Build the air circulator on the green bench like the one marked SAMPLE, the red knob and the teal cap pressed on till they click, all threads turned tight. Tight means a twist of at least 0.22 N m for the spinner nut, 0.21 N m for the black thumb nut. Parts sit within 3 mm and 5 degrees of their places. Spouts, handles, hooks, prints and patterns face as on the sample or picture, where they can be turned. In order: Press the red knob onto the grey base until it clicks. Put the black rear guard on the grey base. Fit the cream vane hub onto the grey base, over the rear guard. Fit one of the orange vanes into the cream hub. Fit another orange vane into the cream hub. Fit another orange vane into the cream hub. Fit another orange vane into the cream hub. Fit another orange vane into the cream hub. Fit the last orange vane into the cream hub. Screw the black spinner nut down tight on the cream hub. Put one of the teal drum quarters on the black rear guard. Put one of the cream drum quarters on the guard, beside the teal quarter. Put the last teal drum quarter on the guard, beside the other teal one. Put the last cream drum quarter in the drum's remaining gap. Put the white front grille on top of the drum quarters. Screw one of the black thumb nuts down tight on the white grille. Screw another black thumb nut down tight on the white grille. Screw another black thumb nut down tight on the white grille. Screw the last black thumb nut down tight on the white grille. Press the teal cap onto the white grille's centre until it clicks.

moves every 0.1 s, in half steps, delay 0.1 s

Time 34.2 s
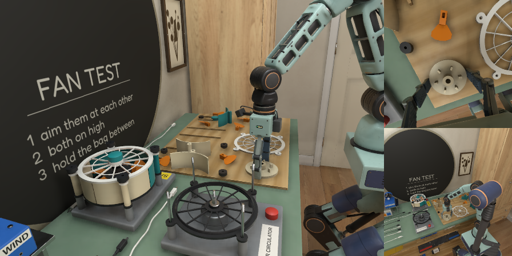C521 R551605428500600501547499588101e615480446

hold
R500500500
hold
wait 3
R500486500
R498468499
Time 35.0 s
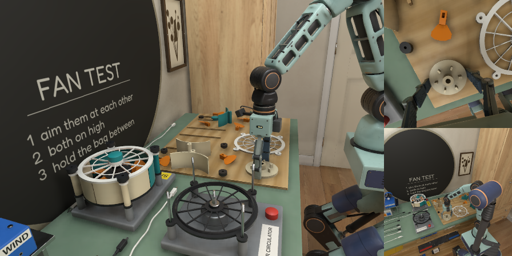C521 R551604428500600501547499588101e616479446

R496442495
R491420488
R482410473500498500500
R469414458
R460424446499496497500
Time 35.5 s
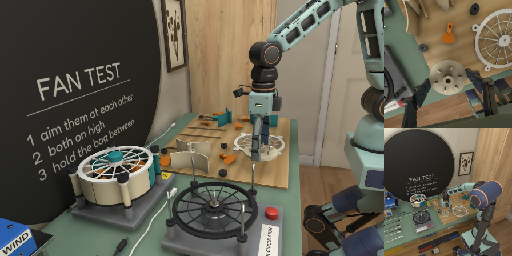C521 R546583422499600501546500589101e623477443

R454434437498494499500
R449446430500494500500
R445454425500496500500e440524492
R443464421499496502500
R441472420499494502500
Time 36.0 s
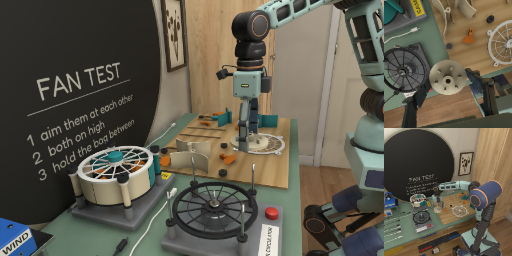C521 R532568403500600501542499591101e609482440

R441480416499494502500
R438490416497494501500
R438500416497494501500
R438510416499494502500
R443526421501494503500
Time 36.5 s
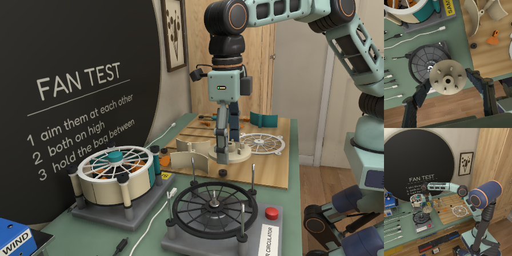C521 R515566380501600500536499593101e588498427

R450538432499496502500
R467544457499498502500
R485542479
R494528494
R498518499
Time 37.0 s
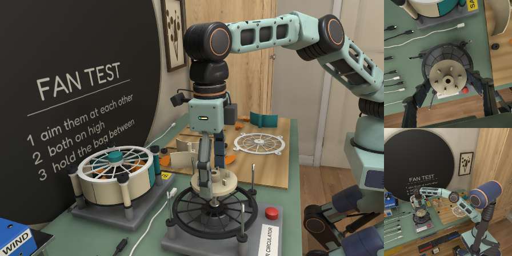C521 R508577369500600501534499594101e580510417

R499510502
R500504500
hold
hold
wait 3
R502506501499498502500
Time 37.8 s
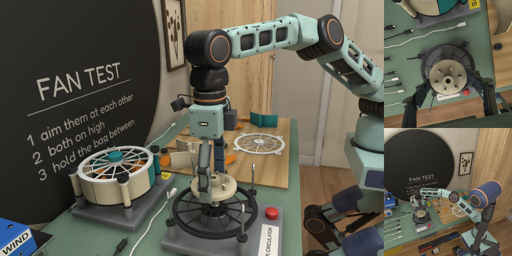C521 R507578369500600500534500594101e580510418

R502514501
R500516500
R500518500
R500518500
R500518500
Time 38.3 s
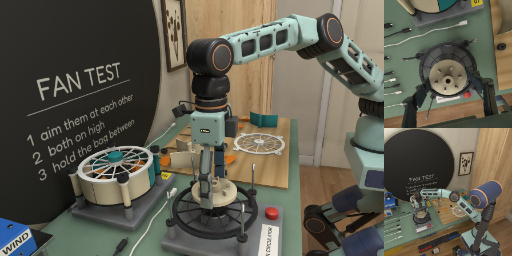C521 R508583369499600500533500594101e580510419

R500518500
R500516500
R500514500
R500516500
R499514502
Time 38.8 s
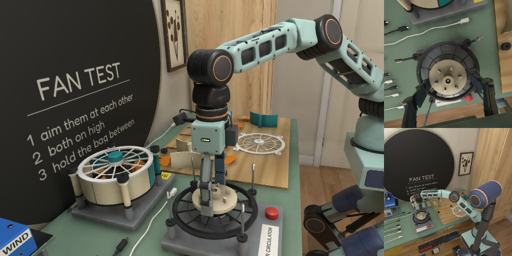C521 R508587369499600500533500594101e580510419

R500512500
R500506500
hold
hold
R500502500500500500512
hold
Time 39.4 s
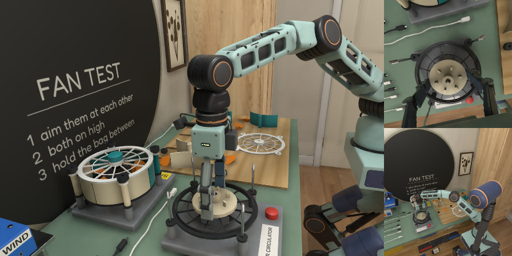C521 R508589369499600500533500594102e579510419

hold
hold
R500492500
R500476500
R500452500500500500460
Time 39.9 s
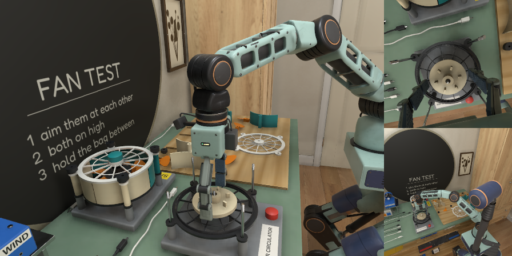C521 R508587369499600500533500594113e580510419

R500424500500500500460
R501412510500500500460
R503414530500500500460
R504428556500500500460e513472536
R505444580500500500460
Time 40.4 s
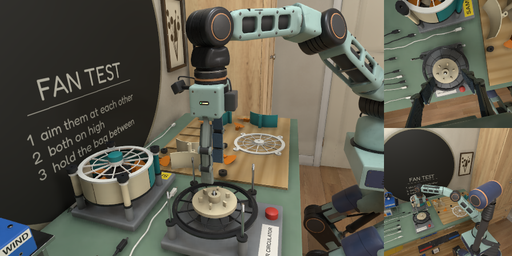C521 R508566376499600500533501594065e583505422

R508460598502500501461
R510470604
R509478606
R507486609502502501500
R509490608
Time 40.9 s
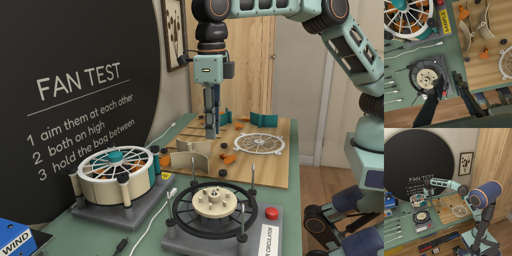C521 R511558405497600500534501594026e593493438

R509492608
R508496610502500501500
R509498608
R509500608502502501500
R508502610502502501500
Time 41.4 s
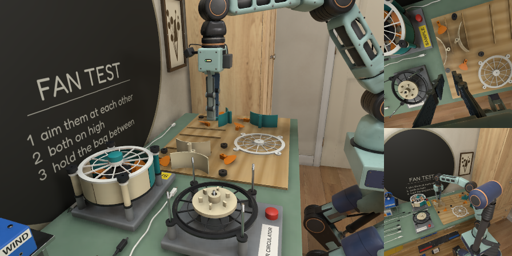C521 R514557434496600501535500594026e602486450

R508504610
R509504608502500501500
R508506610e517496538
R509508608502502501500e514500539
R508510610502502501500
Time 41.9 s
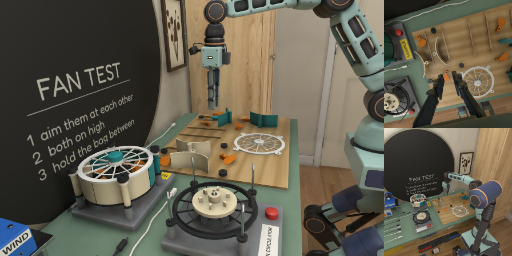C521 R516558465495600502535500594026e607485460

R509510608502500501500
R509512608502500504500
R509514608
R509512606502502501500
R508514607502502501500
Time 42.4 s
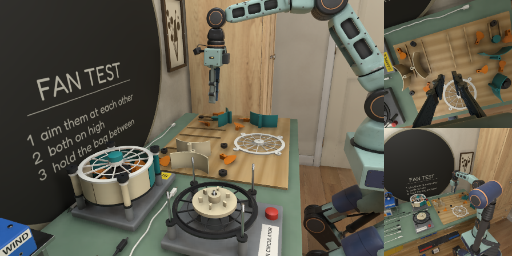C521 R519562495493600502536500593026e608488469

R509516608
R509516608
R508518607503502502500
R509520606502502504500
R510520607
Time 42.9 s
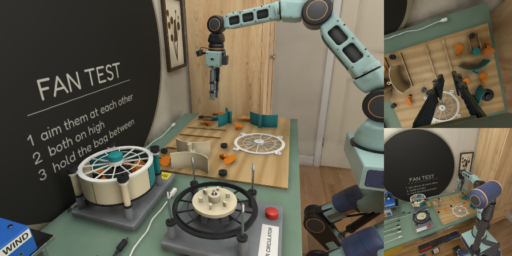C521 R522567528492600503537500593026e605495482

R510520607
R509524606502500501500
R509526606503502502500
R508528603
R508528598501502503500
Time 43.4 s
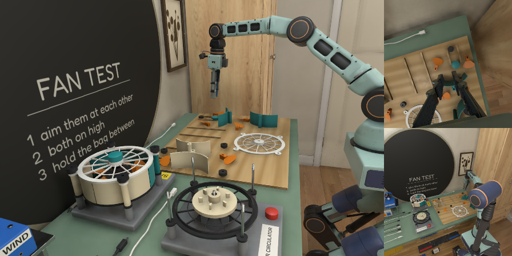C521 R525572554491600504537500593026e599512496

R507530589
R504524563503500502500
R501520540e466592517
R504512524e464592509
R503512511e480554502
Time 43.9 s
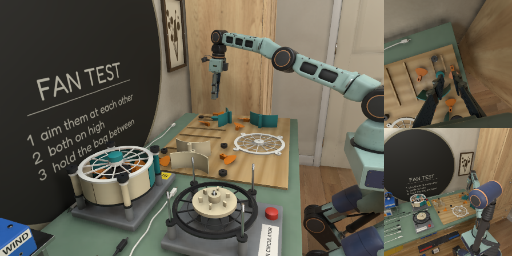C521 R526579569489599505537500593026e590538504

Re495512497
hold
hold
hold
R499508502
R500520504498502499500e513482506
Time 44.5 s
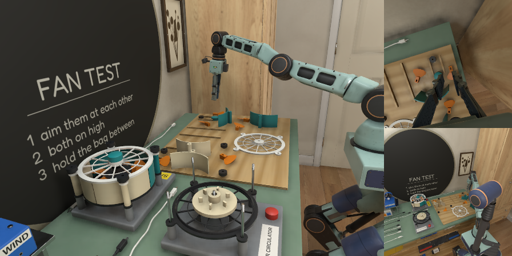C521 R527579570489599505538499593026e589540504

R499534506e514480508
R500538507498500499500e506504506
R497534505
R498522503
R501510503e493514503
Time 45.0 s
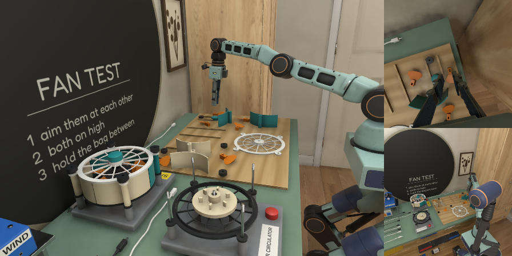C521 R526588571491599504538500592026e591540506

R499506502500500500500e492520498
Re494512499
hold
hold
R500500500
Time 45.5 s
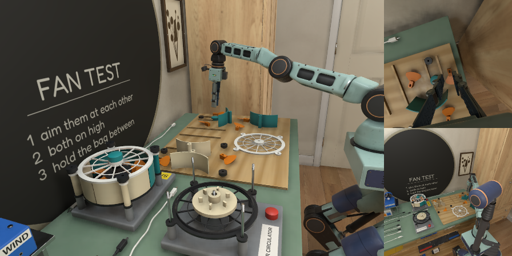C521 R526589571491599504538500593026e590542506

R500502500
R501512503e514476504
R500524504500502500500e522462506
R501534505e522472506
R500542504
R501536503
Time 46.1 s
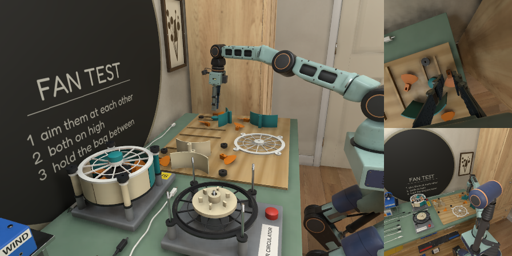C521 R527597572491600504539500592026e594537507

R499520502502500501500
R500512500
R500508500
hold
hold
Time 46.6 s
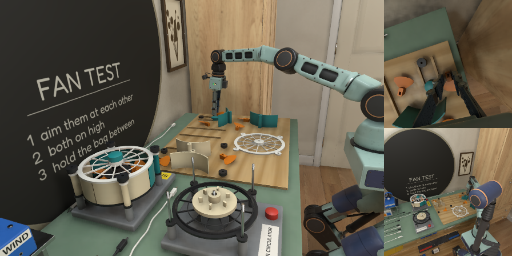C521 R527600573491599504539500592026e595535508

R500498500500500500474
hold
hold
hold
hold
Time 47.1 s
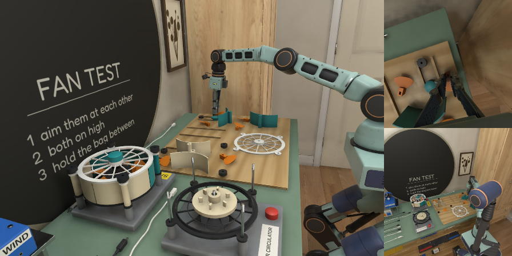C521 R527600573491599504539500592013e595535508

hold
hold
hold
R500502500500500500513
hold
R500500500
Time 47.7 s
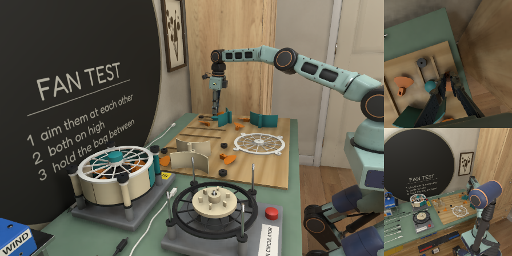C521 R527600573491599504539500592026e595535508

hold
R500492500
R500480500
R500466500
R500454500
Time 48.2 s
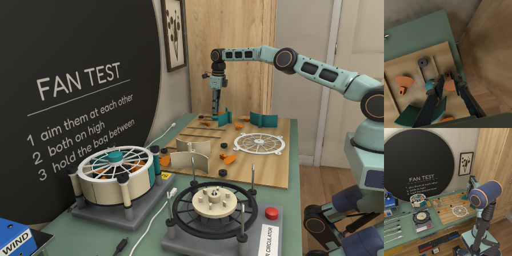C521 R527597573491599504539500592026e594535507

R501462498e474538496
Re487520499
R501504498
R500508500500498500500
R500510500
